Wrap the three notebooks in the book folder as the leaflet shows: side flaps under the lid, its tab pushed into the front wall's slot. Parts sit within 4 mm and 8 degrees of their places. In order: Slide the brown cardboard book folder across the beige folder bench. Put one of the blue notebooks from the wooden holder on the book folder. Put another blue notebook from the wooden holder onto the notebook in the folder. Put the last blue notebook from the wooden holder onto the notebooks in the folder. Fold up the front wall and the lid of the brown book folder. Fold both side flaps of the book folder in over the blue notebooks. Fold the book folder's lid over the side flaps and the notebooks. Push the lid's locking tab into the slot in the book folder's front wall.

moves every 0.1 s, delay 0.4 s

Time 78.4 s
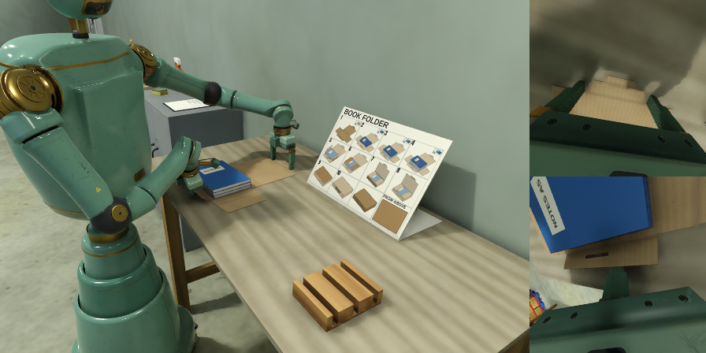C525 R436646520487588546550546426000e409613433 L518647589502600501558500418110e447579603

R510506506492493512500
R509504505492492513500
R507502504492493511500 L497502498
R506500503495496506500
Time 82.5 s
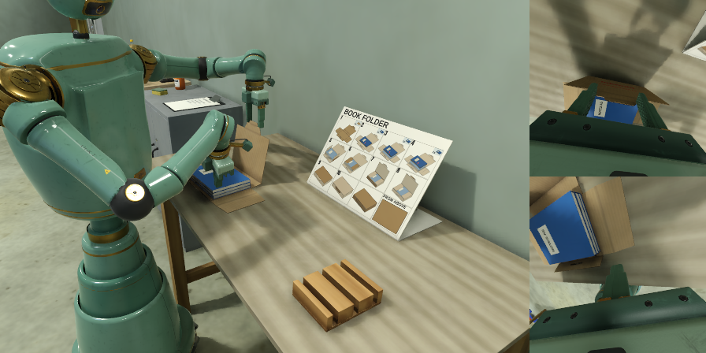C525 R466624491491594533549533420000e429595419 L491599573500600500556500417057e438558619

R529499450496504493500
R528499450496504493500e494497486
R529499450497504493500
R529499450497505493500
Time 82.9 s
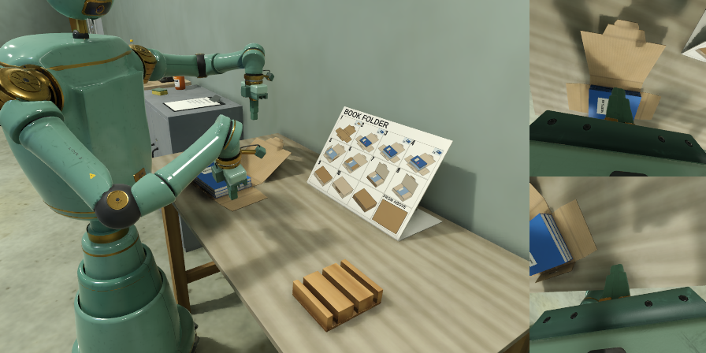C525 R479623470503595530547525416000e426593409 L491596575500600500556500417000e436555621

R529499449496505493500
R529498450496504493500
R529498450497504493500
R528498452497504493500
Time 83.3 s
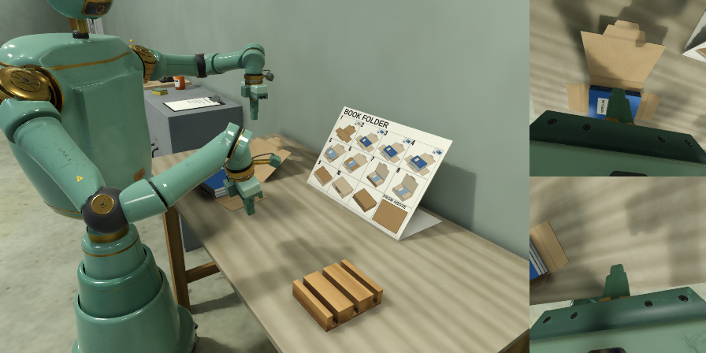C525 R492623448514596525544517412000e424591402 L491596575500600500556500417000e436555621

R523499460497503494500
R516499472498503495500
R508499486
R503499496
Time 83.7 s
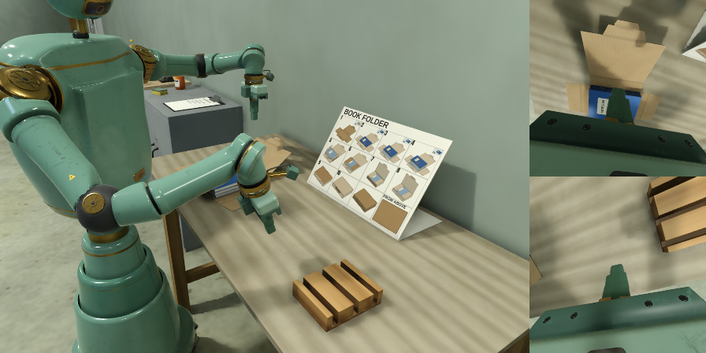C525 R503622429523595520541510409000e424588397 L491596575500600500556500417000e436555621

hold
hold
hold
R499500500
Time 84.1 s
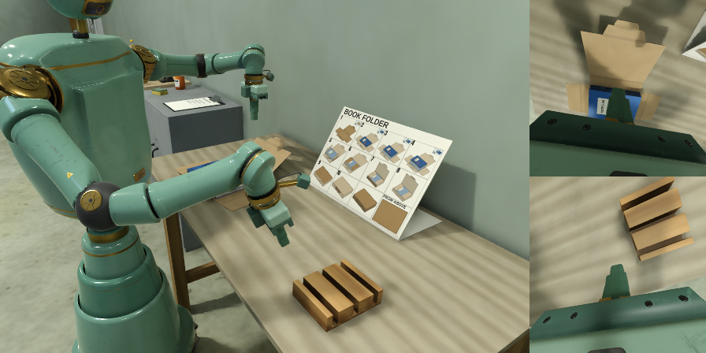C525 R511622416530594517538505407000e424585396 L491596575500600500556500417000e436555621

hold
hold
R499499501
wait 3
B498501502
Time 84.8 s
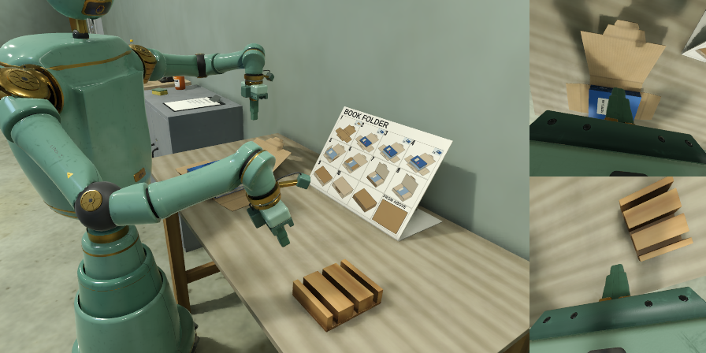C525 R511622416530594517537505407000e424585396 L491596575500600500556500417000e436555621

B493505508
L498499501 B487511517
B480516525
B474519532
B468523539
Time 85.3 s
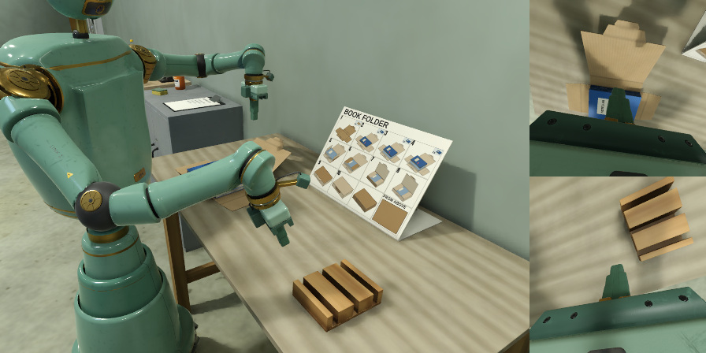C525 R511622417530594517538505407000e424585396 L490596575500600500556500417000e436555621

B464526544
B462528547
B460529549
B460528548
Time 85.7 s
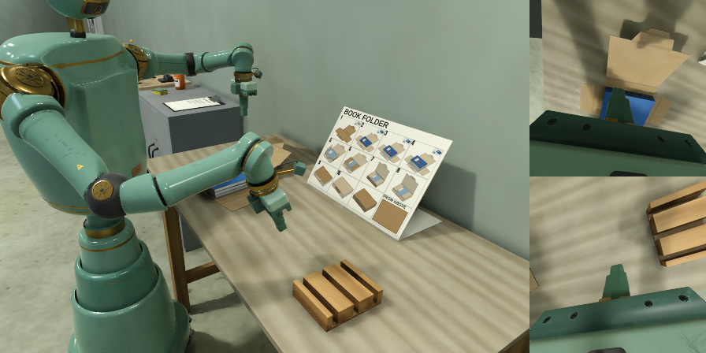C525 R510622435528594519544505410000e425585408 L478596592500600500562500421000e420555633

B462527546
B466525542
B470522537
B476518530
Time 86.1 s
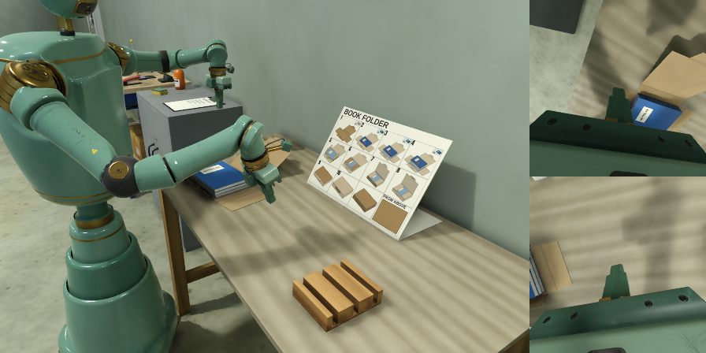C525 R503622469526594523556505417000e423585431 L450596620500600500572500431000e387555653

B482514522
B489508513
L501500499
hold
